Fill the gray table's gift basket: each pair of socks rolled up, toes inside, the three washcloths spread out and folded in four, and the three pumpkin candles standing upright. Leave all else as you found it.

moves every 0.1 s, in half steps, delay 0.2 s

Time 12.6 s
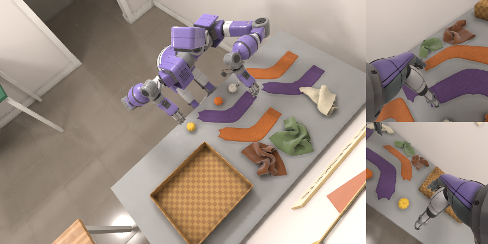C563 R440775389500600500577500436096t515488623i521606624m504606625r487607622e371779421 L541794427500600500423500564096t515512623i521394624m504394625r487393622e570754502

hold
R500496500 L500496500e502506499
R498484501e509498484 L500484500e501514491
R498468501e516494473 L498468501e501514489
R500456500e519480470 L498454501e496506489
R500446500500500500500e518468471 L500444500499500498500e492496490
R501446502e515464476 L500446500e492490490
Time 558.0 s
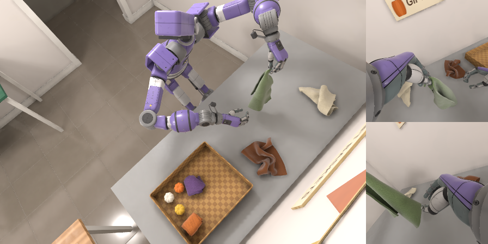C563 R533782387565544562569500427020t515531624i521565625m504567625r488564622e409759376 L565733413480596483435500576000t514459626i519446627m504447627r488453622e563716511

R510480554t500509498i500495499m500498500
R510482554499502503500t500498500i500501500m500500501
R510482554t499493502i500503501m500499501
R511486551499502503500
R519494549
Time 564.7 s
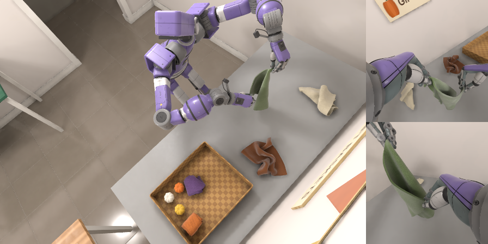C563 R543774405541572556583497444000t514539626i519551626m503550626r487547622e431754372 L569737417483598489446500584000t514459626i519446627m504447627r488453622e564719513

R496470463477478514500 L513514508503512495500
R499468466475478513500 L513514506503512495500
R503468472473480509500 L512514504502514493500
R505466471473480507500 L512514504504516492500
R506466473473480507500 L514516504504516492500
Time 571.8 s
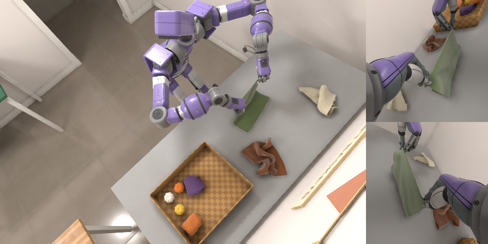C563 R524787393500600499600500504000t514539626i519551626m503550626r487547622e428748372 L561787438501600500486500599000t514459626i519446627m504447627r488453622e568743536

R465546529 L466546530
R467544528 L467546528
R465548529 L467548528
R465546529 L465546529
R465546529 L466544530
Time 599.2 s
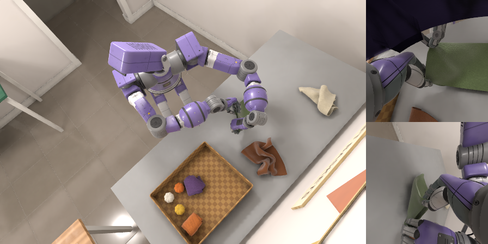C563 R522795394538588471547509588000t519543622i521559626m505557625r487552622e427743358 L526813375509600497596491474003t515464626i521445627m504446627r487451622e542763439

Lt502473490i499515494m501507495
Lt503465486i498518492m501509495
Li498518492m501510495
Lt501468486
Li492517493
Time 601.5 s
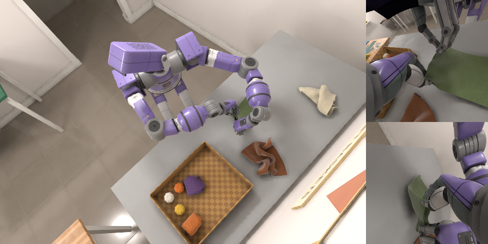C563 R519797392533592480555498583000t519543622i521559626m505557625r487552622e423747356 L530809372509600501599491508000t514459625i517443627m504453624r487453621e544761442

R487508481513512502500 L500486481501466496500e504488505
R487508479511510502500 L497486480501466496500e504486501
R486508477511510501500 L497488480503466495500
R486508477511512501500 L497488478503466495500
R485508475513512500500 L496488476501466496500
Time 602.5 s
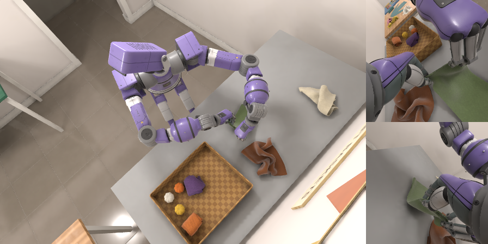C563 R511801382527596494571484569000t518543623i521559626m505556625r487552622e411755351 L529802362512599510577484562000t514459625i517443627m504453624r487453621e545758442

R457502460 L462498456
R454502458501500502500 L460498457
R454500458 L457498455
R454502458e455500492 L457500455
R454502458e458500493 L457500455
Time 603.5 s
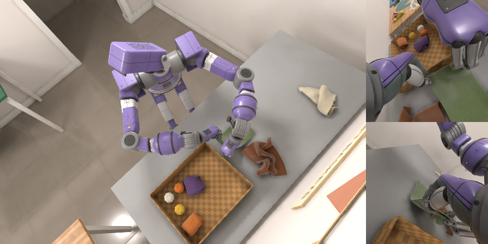C563 R491801360527596496572482567000t518543623i521559626m505556625r487552622e388757346 L508802341513598512572483567000t515459625i517443627m504453624r487453621e535758421

R455502460 L456500458
R452502459 L456502456
R452502459 L456500456
R452504459e467498503 L456500456
R452504459e467494503 L456500456
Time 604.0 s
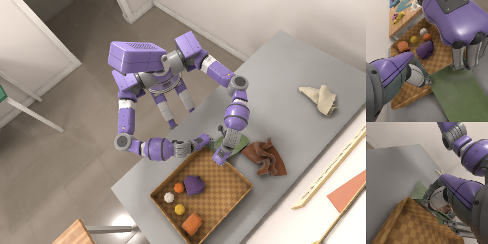C563 R479802349527596496572482567000t518543623i521559626m505556625r487552622e379759346 L497802330512598512572483567000t515459625i517443627m504453624r487453621e526757409

R452502457 L456502458
R452502459 L456502458
R453504461 L456500456
R452502459 L456500456
R452502459 L456500456
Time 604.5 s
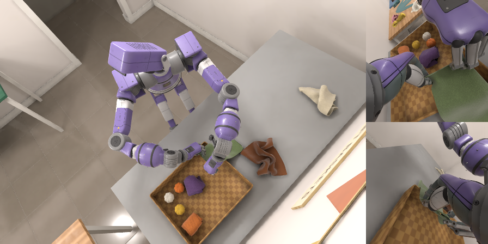C563 R467802338527596496572482567000t518543623i521559626m505556625r487552622e370759347 L485802319513598512572482567000t515459625i517443627m504453624r487453621e513756399

R455502460 L457500460
R459498465 L460496463
R464492470499500503500e487486500 L468488468498500501500e427466470
R473482477 L475480475
R482474485499500503500 L485472482496500501500
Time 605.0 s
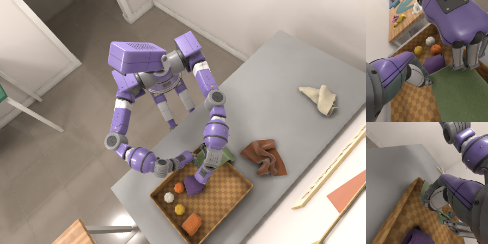C563 R456802328527596496572482567000t518543623i521559626m505556625r487552622e365759348 L474802308512598512572483567000t515459625i517443627m504453624r487453621e494752389

R489472491497500505500 L490472491497500503500
R492474494 L496472493
R495482497 L499480496498500501500
R496486499 L499486496498500501500
L502494499
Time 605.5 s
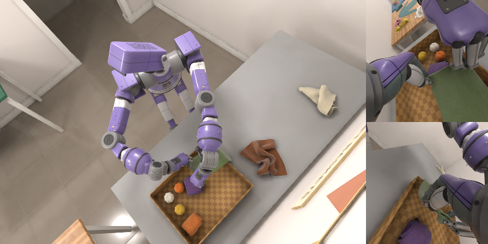C563 R452796324525597494573485567000t518543623i521559626m505556625r487552622e364755348 L470796304511599510573485567000t515459625i517443627m504453624r487453621e483746386

R499498503499498503500
hold
hold
hold
hold
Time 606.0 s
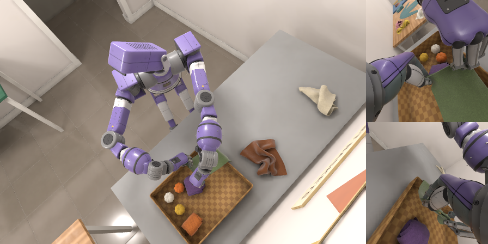C563 R451794323525597494573486567000t518543623i521559626m505556625r487552622e364754348 L469794304510599509573486567000t515459625i517443627m504453624r487453621e484745386

hold
hold
hold
hold
hold
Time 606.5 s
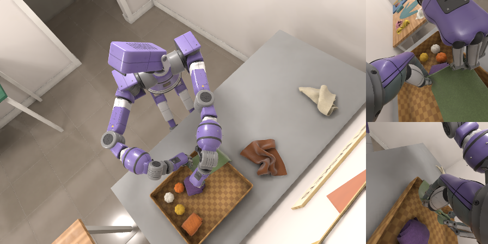C563 R451794323525597494573486567000t518543623i521559626m505556625r487552622e364754348 L469794304510599509573486567000t515459625i517443627m504453624r487453621e484745386

hold
hold
hold
hold
hold
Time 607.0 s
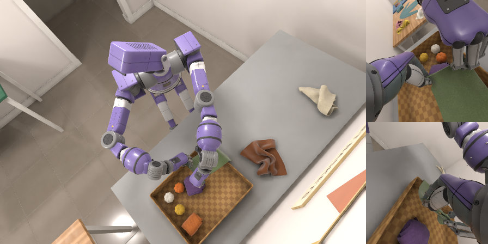C563 R451794323525597494573486567000t518543623i521559626m505556625r487552622e364754348 L469794304510599509573486567000t515459625i517443627m504453624r487453621e484745386

R500504500 L502502499
L502504499
R498506501503500501500 L502504499
R497506499 L502504499
L500504500
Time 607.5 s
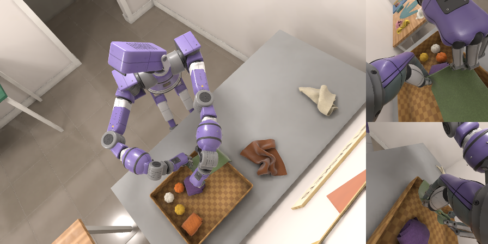C563 R451794323525597494573486567000t518543623i521559626m505556625r487552622e364754348 L469795304510599509573486567000t515459625i517443627m504453624r487453621e483745386

hold
hold
L503500501
hold
hold
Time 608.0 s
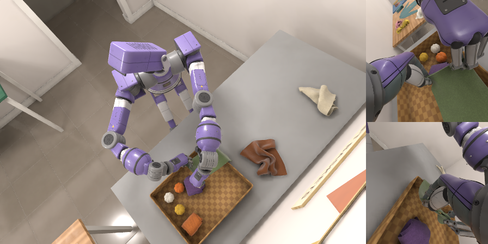C563 R451795323524597494573486567000t518543623i521559626m505556625r487552622e364755348 L469795304510599509573486567000t515459625i517443627m504453624r487453621e482745386

hold
hold
B502495500
B504487500
B507479500
B508475501
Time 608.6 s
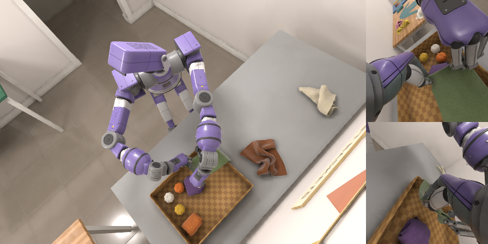C563 R451795322524597494573486567000t518543623i521559626m505556625r487552622e364755347 L468795303510599509573486567000t515459625i517443627m504453624r487453621e482745386

B508477501
B505484500
hold
hold
R502500506
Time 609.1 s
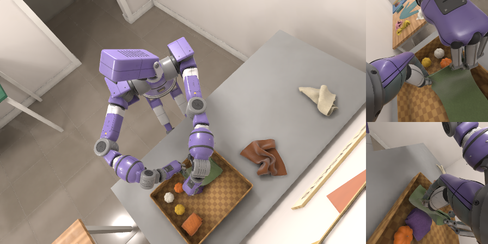C563 R442795314524597495573485567000t518543623i521559626m505556625r487552622e356755340 L460795295511599510573486567000t515459625i517443627m504453624r487453621e474745378

hold
hold
R498502501
hold
hold
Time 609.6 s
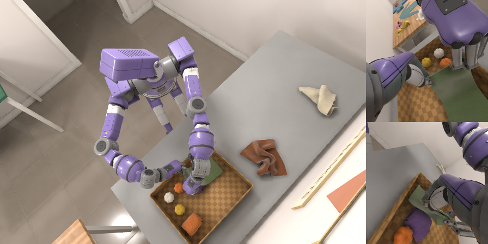C563 R442795315524597494573486567000t518543623i521559626m505556625r487552622e356755340 L460795296511599509573486567000t515459625i517443627m504453624r487453621e474745378

R500500500500500500500 L500500500
hold
R501500502 L503500501
R506502506 L508500506498500501500
R515502512499500503500 L516502511
R528504520497500505500 L527504518497500503500
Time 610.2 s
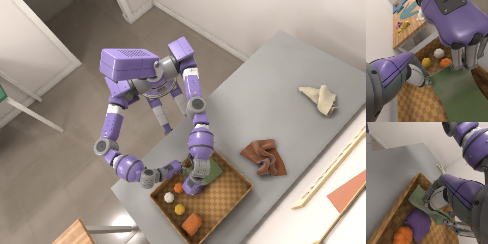C563 R443795315525597494573486567000t518543623i521559626m505556625r487552622e355755340 L460795296510599509573486567000t515459625i517443627m504453624r487453621e474745378

R536504526496500506500 L536506524496500506500
R540506531496498506500 L539508529496500508500
R542506530496498506500 L542506530
R544508531497500503500 L542508530497500505500
R542510530e524498496 L540510531499500503500
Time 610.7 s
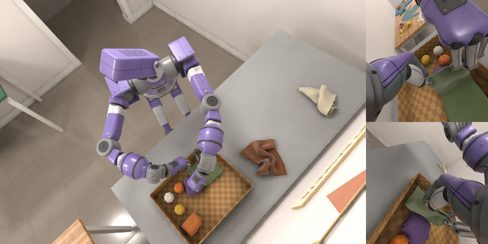C563 R449796320521597492573490567000t518543623i521559626m505556625r487552622e359754339 L467796300508600506573490567000t515459625i517443627m504453624r487453621e492751384

R541514533e524500496 L540514531
R540514531501500497500e525506498 L539514529504500499500
R539516529503500497500e525510498 L539516527505500496500
R539520529504498494500 L537520528505500496500
R534526526506498494500 L534528526507500496500
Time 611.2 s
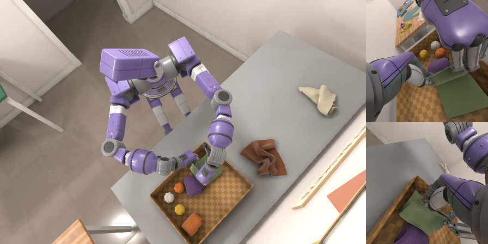C563 R460799327520597490573491567000t518543623i521559626m505556625r487552622e366755338 L477799307507600505573492568000t515459625i517443627m504453624r487453621e505755391

R531530523506500494500 L531530523506500494500
R529536522508500491500 L529534522508500491500e511502509
R529538522508500491500 L528536520509500490500
R526540521509500490500 L525538517509498490500
R523544518509500490500 L522544516509498490500
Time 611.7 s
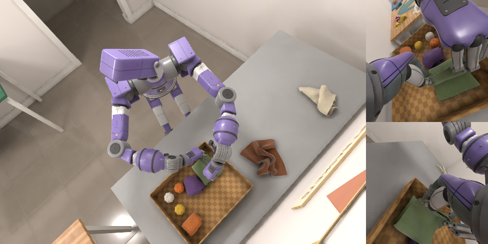C563 R469805334526597496572484567000t518543623i521559626m505556625r487552622e371761339 L485806314512599510573484567000t515459625i517443627m504453624r487453621e510757395

R520544514509500490500 L519542513509500490500
R515542512508500491500 L514540510508500491500
R510538509506500494500 L511536507506500494500
R507530508 L506528504503500497500
R506522504 L503520501
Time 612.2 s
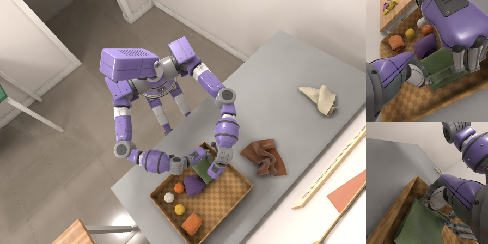C563 R474816338533594503571473565000t518543623i521559626m505556625r487552622e374770341 L491816318520596518570473566000t515459625i517443627m504453624r487453621e510760395

R503514503i499487495 L502512499
hold
hold
hold
R504504505508500491500 L505500503508500491500
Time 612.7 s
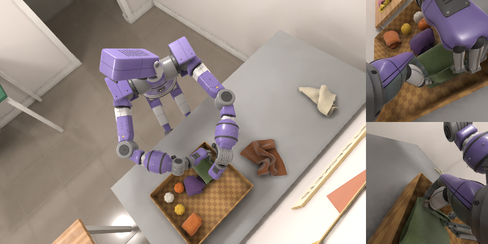C563 R476820339535594504570471565000t518543623i521559626m505556625r487552622e375773343 L492821319521596520570471565000t515459625i517443627m504453624r487453621e509762395

R507506508513500483500t499514494i499488496m500495498e497524509 L508502506514500485500
R507506508512500485500t499511495i499489496 L506502506514500485500t502479491i503518493m501501498r500498501
R506504504508500491500t499510496i500490496m500496498 L506500504509500490500t501490496i504511496m500498500r500496500
R504500505t499506498i500492498m500497499r500501500 Lt500504499i502499498m500490501r500492500
R503498503503498497500t498498500i500497499m500501500r500505500 L501498502503500497500t498500499i501503498m500495501r500494500
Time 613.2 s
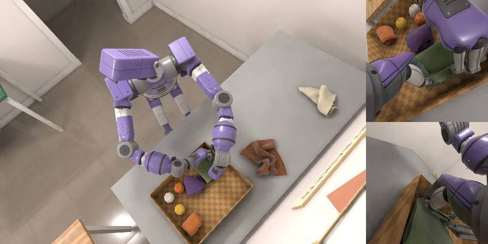C563 R477821340543590510568461562000t517543623i520559626m504557625r487552622e375777344 L493821320529592527567460562000t516460625i519443627m504452624r487452622e506760393

Rt498491501i500502499m500504500r500508500 Lt497505499i501499498m500489501r500491500
Rt498492502i500501500m500502500r500506500 L500496500i501501499m500492502r500495500
R500498500t498489501i500506500m500505500r500507500 Lt499509499i500495498m500487501r500492500
R501496502t499493501i500503500m500503500r500504500 L501496502t500504500i500496499m500495501r500497500
R503492501t499492500i500504500m500505500r500505500 L501494502t501505500i500493500m500496500r500494500
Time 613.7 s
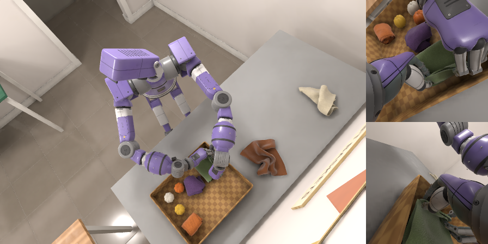C563 R478821341544589513566458562010t516535624i521560625m504560625r487560622e375778345 L494820320531591529566458562010t514465624i521442625m504440625r487441621e505759392

R503490501m500502500r500502500 L503490501t501504501i500494502r500495500
R503484501499500503500t500494500i500503500m500503500r500503500 L503484501499500503500
R503478503497502503500t500498500i500503500m500503500r500503500 L503476503497500503500m500498500r500497500
R503474503495500504500t500501500 L504474505495500504500t500501500i500499500
R504472505495500504500t500501500i500502500m500502500r500502500 L506472504496500506500t500501500
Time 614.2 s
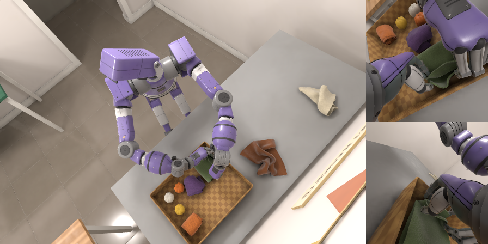C563 R478818341543589512567459562025t515525624i521565625m504565625r487566622e375777344 L494817321530591528567459562024t515473625i521433626m504434625r487433621e506758392

R503464503494500506500 L505464503494500508500t500502500i500499500m500499500r500499500e522482514
R501456504491500510500t500499500i500502500m500502500r500502500 L505456503492500509500t500502500i500498500m500498500r500498500
R501448504489500512500 L505450503489500512500
R501446504489500512500t500498500i500502500m500502500e505444484 L505448503489500512500t500502500i500498500
R501446504489500512500 L507446502489500512500m500499500r500499500
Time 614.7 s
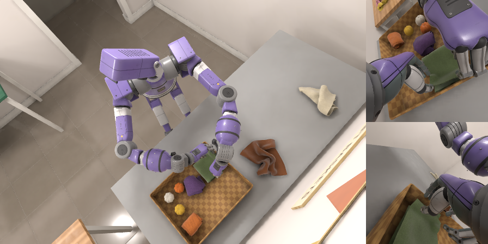C563 R479809342538592506569467564028t515525624i521568625m504569625r487569622e375770341 L495808321524594522569467564028t515475625i521432626m504431625r487431621e511755396

R501448504489500512500 L504448501489500512500
R501468504492500509500 L504468501492500509500
hold
hold
L497500499
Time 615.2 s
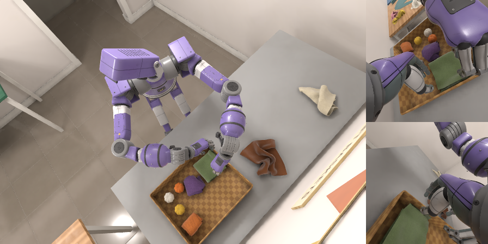C563 R479797343529596498572479567031t515524624i521570625m504570625r487570622e377758338 L496797322515598514572479566031t515476624i521430626m504430625r487430621e517752401

Rt500497500i500503500m500502500r500503500 Lt500498500i500502500m500502500r500502500
R497498497502504499500 L503496503499500503500t500495499i500504499
R495494491503508501500i500502500m500502500 L507494508496498506500t500498500i500502500m500502500
R489492485505516503500 L513488513491496510500r500501500
R487488481505522503500 L517482520486494513500
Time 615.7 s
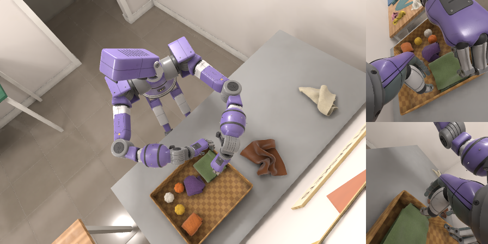C563 R478797342529596498573479565036t514522624i521573625m504572625r487573622e377758338 L496797322514598514572480567026t515473624i521433625m504432625r487431621e517752401

R481486475508530504500 L521478525482494517500
R479484469508534504500 L522476528481494519500
R478484465508536504500e466474499 L524474528480492522500
R478486465508534504500e470474499 L525474530480492523500
R478488465508534504500e473478501 L523478526484488522500
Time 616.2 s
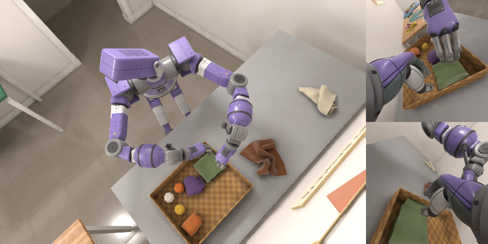C563 R474794336526597497587478544036t514521624i521573625m504573625r487573622e370755338 L500791327501600499570500572026t515474624i521433626m504432625r487432621e526755412

R480494467507532502500e471480501 L518484521491484522500
R482498464504532501500e475484502 L513488519498480524500e518506540
R482504464502530499500e478492503 L510494516503478527500
R483504463501528497500e478492503 L509494514505476526500
R483508463501528497500 L509498514506476525500
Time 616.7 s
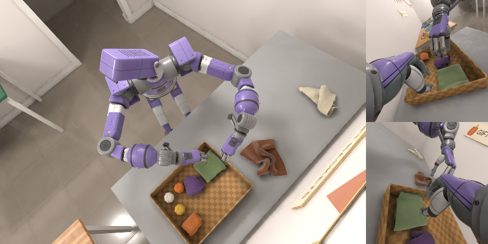C563 R468792326523597496596478515036t514521624i521573625m504573625r487573622e363749338 L504786332481598488557520580026t515474624i521433626m504432625r487432621e533759427

R483508463501530497500 L509496514507476527500
R483506463501530497500 L506494513507474527500
R483508463502528499500 L506496513506474525500
R483508461502528499500 L507498515506474525500
R486506465501530497500 L507498515505476526500
